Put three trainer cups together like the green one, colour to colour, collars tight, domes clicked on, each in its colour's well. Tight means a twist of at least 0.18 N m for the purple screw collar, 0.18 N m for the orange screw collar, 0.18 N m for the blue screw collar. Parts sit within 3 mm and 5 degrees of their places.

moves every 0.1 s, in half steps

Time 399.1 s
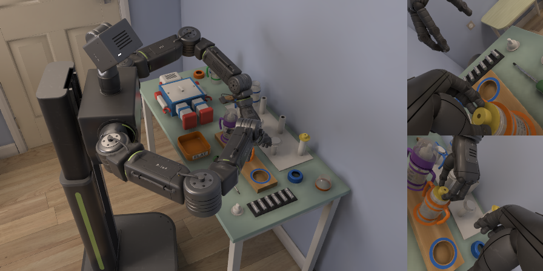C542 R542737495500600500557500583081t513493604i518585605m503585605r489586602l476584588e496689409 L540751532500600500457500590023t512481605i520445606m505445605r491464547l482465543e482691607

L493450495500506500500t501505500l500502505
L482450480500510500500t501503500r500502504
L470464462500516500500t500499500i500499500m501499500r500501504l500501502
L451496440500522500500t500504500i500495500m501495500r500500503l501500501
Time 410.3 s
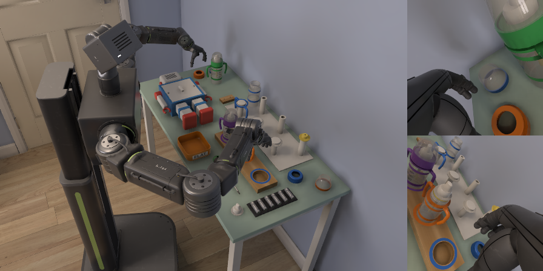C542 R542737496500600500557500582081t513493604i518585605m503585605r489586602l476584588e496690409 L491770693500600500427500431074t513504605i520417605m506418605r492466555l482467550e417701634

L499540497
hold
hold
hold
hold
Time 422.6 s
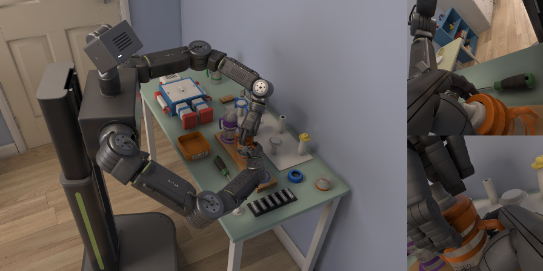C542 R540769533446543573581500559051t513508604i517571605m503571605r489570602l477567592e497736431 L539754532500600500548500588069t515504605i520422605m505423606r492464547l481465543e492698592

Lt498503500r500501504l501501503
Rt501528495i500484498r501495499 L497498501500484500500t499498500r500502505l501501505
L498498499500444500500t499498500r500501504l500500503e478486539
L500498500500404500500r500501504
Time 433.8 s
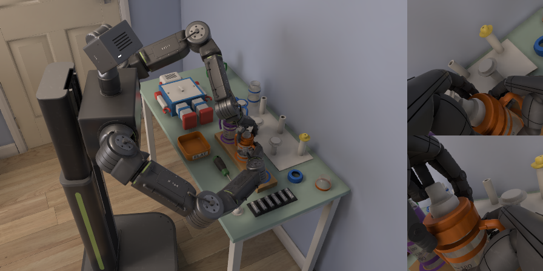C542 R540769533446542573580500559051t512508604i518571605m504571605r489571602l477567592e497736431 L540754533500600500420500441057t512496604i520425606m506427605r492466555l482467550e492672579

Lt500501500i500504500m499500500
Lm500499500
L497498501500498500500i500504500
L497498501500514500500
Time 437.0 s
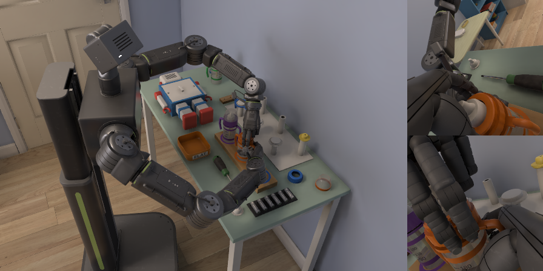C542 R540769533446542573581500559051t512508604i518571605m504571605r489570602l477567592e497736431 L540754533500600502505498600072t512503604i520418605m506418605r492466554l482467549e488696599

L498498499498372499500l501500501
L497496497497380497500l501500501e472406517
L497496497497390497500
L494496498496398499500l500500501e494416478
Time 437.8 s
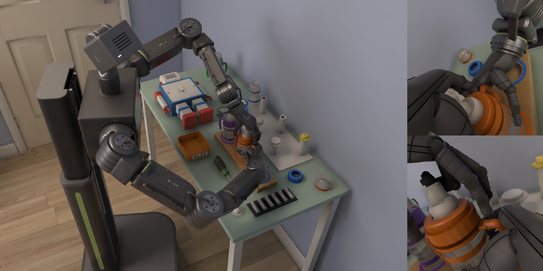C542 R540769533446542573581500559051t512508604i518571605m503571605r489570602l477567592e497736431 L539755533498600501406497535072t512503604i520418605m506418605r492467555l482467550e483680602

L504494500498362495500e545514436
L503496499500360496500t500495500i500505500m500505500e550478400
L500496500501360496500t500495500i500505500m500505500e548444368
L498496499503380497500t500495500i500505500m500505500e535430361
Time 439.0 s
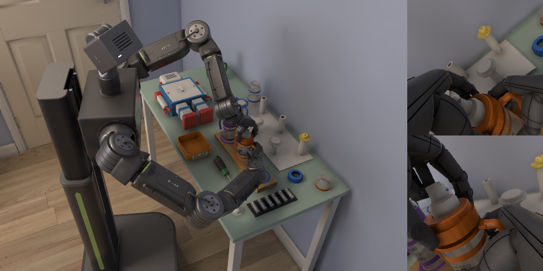C542 R540769533446542573581500559051t512508604i518571605m503571605r489570602l477567592e497736431 L540754533500600500413500451053t513494605i520428605m505428605r492467553l483467548e492671579

L497498501500620500500r500500498l500500498
L496498500500628500500m500509499r500500498l500500498e460538611
L496498500500632500500
L496498500499628497500r500500498l500500498e462540584
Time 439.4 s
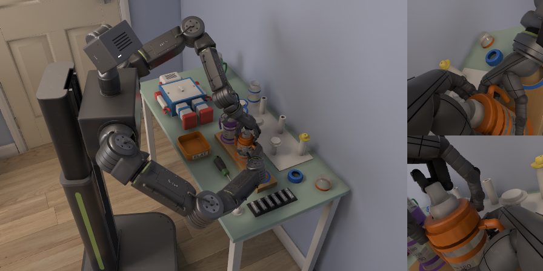C542 R540769533446542573581500559051t512508604i518571605m503571605r489570602l477567592e497736431 L539754533498600501402498519053t513494604i520428605m505428605r492467550l482467546e486675595

L497498501499620497500e471526557
L497498501496610499500
L500498500496604499500r499499499l500499499e489544532
L503498499497602497500
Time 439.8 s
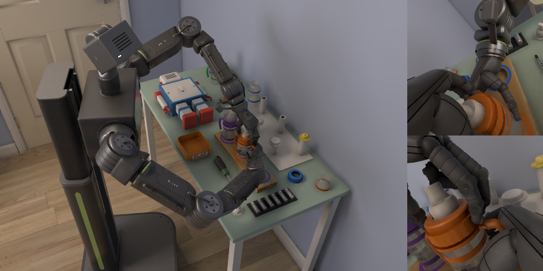C542 R540769533447542573581500559051t512508604i518571605m503571605r489570602l477567592e497736431 L539755533499600502432498573053t513493604i520428605m505427605r492466549l482467544e482679603

L503498499496604499500
L500498500496614499500
Rt499528495m501493499 L496498499496622500500t499483499i500509500r500499499l500499499
L496498499496624500500e541568450
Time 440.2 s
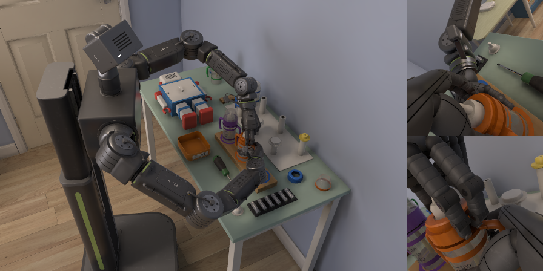C542 R540769533446542573581500559051t512508604i518571605m503571605r489570602l477567592e497736431 L540755533500600502488498599053t513494605i520428605m505427605r491465548l482466543e484693604

L496498499497620503500
L496498499497610501500e548524422
L494498498497592501500e542504426
L497496497497560501500
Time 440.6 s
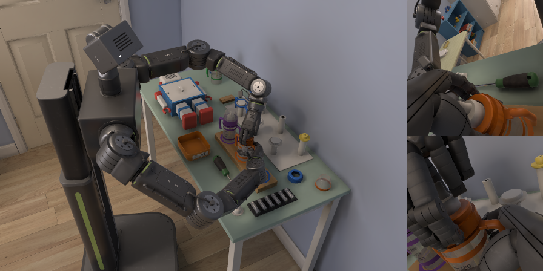C542 R540769533446542573581500559051t512508604i518571605m504571605r489570602l477567592e497736431 L539755533500600500545500590053t513494605i521429605m505428605r492465547l482465543e491699594

hold
Lt498482498r500499499
hold
hold
Lt498484499i499507500m500508499
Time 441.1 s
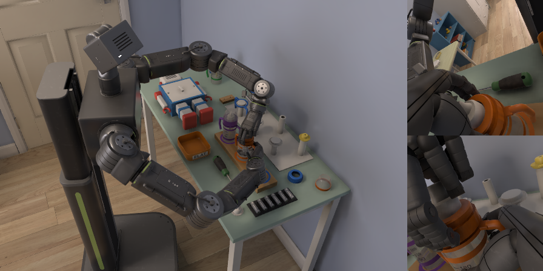C542 R540769533447542573581500559051t512508604i518571605m504571605r489570602l477567592e497736431 L539755533500600500552500585053t513494605i520429605m505428605r492464547l482465543e493698590

L496498500500498500500t499493500i500503500m500503500
Lt500501500i500499500m500499500
L497498501500500500500t500501500
Lt500501500i500498500m500498500
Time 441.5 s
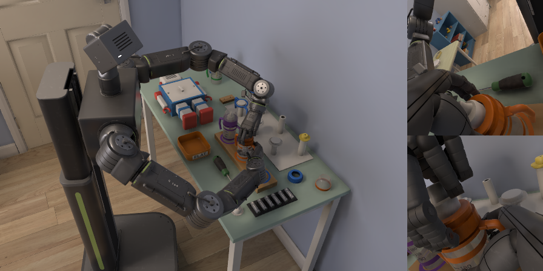C542 R540769533446542573581500559051t512508604i518571605m504571605r489570602l477567592e497736431 L539754533500600500551500586057t513496605i520427605m505427605r492464547l482465543e493698591

L498498499500494500500t500502500i500498500m500498500
L498498499500468500500t500503500i500496500m500496500
L498498499501438498500t500508500i500491500m500492500r500502502l500500502
L498498499501416498500t500506500r500502505l500501503e466478560
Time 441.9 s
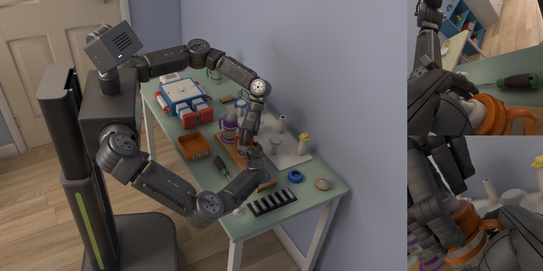C542 R540769533446542573581500559051t511508604i518571605m504571605r489570602l477567592e497736431 L539754533500600501533499594069t513502605i521420605m505420606r492465548l482465544e491698594

L498498499500404500500t500497500i499504500m500504500r500501508l501502507
L498498499498400499500t500496500i499505500m500504500
L498498499498404499500m500504500r500500504e467446539
L498498499496428499500t500497500i500504500m500505500l500500501
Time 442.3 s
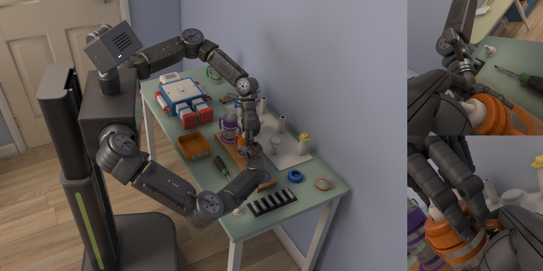C542 R540769533446542573581500559051t511508604i518571605m504571605r489570602l477567592e497736431 L540755533500600501479499598062t513499605i520424605m505424606r492466555l482467550e485691603

L496496499496458500500t500497500i500504500
Lt500497500i500504500m500505500
L498498499500496500500t500497500i500504500m500505500
Lt500502500i500505500m500500499
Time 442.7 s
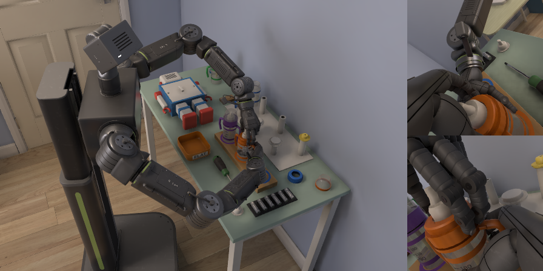C542 R540769533446542573580500559051t511508604i518571605m504571605r489570602l477567592e497736431 L540754533500600500467500595056t513497605i520428605m505428606r492466555l482467550e483688605

L498500499500504500500t500498500i500501500m500501499
L497500501500526500500t500490500i500503500m500504499r500500498l500500499
L497500501500552500500t501483500i499506500m500508499l501500498
L497498501500574500500t500483499i499507500m500508499r500500497
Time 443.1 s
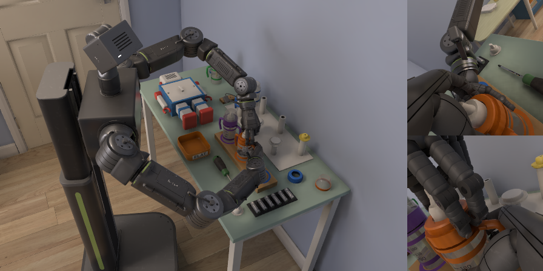C542 R540769533446542573581500559051t511508604i518571605m504571605r489570602l477567592e497736431 L540754533500600500484500599054t515495605i519428605m505429605r492466554l482467549e484690604

L496498499500584500500t499483499i500509500m500509499l501500498e531540459
L496498499500578500500t497484499r500500498l500500498
L496498499500566500500t495485499m501509499r500500498l500500498
L496498499500546500500t493485498i500509499r500500498l500500498
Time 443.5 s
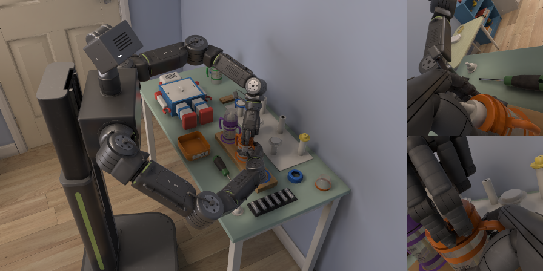C542 R540769533447542573581500559051t512508604i518571605m503571605r489570602l477567592e497736431 L539754533500600500524500597053t518495605i520429606m504430605r492466551l482467546e489696598

Lt491484498r500500498
Lt490484498r500500498l500499498
hold
Lt488484499r500499498
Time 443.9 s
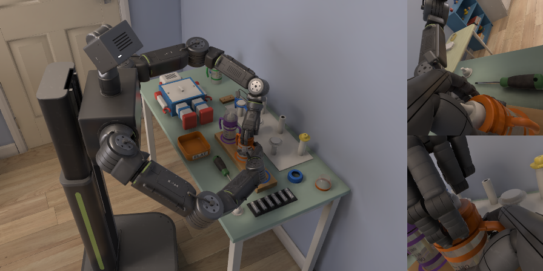C542 R540769533447542574581500558051t513508605i518571605m503571605r489570602l477567592e497736431 L539754533500600500531500595053t518495605i519429605m504430605r492467549l482466544e490697596

L498500499500502500500
R498498499t498515499i500492500m500497500r501497500 Lt494492500i500504500m501504500
Rt499500500i500499500m500499500r500499500 L498500499500500500500t501500500i500499500m500501500r500501501
R499496497t500499500i500501500m500501500r500501500l500501500 Lt501501500m500499500
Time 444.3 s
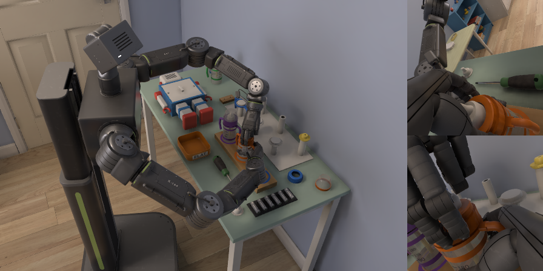C542 R540769533447543573581500559053t514506605i518571605m503571605r489570602l477567592e497736431 L539754533500600500530500595055t519496605i519428605m504429605r492466549l482466544e490697596

R500496496t500499500i500502500m500502500r500502500l500502500 L497498501t500501500i500498500m500498500
Rt500499500i500502500m500502500r500503500l500503500 L497496501t499502500i500498500m500498500
R501496496t500498500i500503500m500503500r500503500l500504500 L497494501t499503500i500497500m500497500
R508490484t499491499i500508500m500508500r500508500l500509499 L498478499500500500500t498508500i500491500m500491500r500500503l500500501
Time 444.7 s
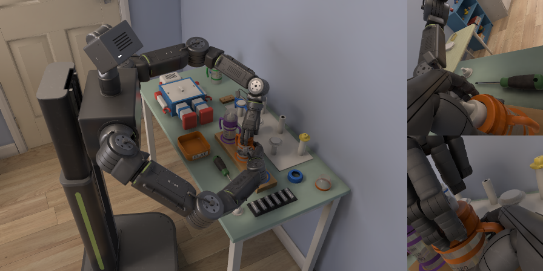C542 R540768532446542573581500559059t513504605i518575605m503574605r489573602l476572592e497736431 L539754533500600500531500595061t518499605i519425605m504426605r492467549l482466544e490697596

R525478465t499488499i500510500m500513500r500513500l500512497 L498450499500498500500t496507500i500490500m501490500
R537466444i500510500l501510496 L500432500500488500500l500501504e493464508
R546458432t500495500i500505500m500505500r500507500l500507497 L504428501500474500500t497501500r500500502e488458515
R543454435493504495500 L510440506500462500500t498499500i500501500m501500500e484462519
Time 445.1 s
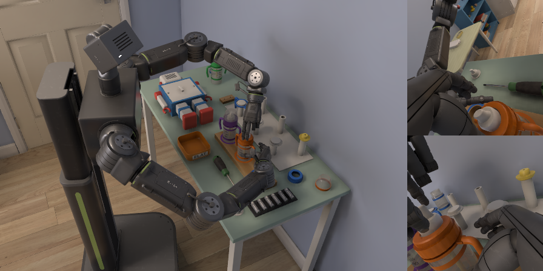C542 R546763524446542573581500559081t513492604i518586605m503586605r489586602l477583589e498733428 L540744533500600500522500597076t514505605i519416605m505417605r492467553l482467548e489692598

R533450449482510486500 L522450515500454500500r500500502e484470519
R522446466469516479500t500501500 L532464521500450500500l500500501e484478518
R513440479464520477500 L539474526498448499500l500500502e489480513
R504434489462522476500e522362466 L543484528498448499500r500500501
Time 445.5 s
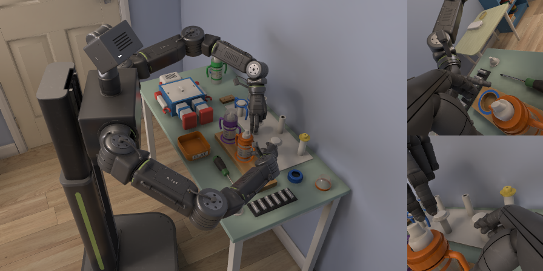C542 R551755518458559569586501552080t513493604i518586605m503586605r489586602l476585587e500721421 L546738536500600500494500600074t513504605i519418605m505417605r492467554l482467549e486687601

R498432493461522478500 L547490529500448500500r500499501
R494430493461522478500 L547498529501448498500
R490432492461522480500 L547502529501448498500
R487434484458522481500 L547504529501450498500
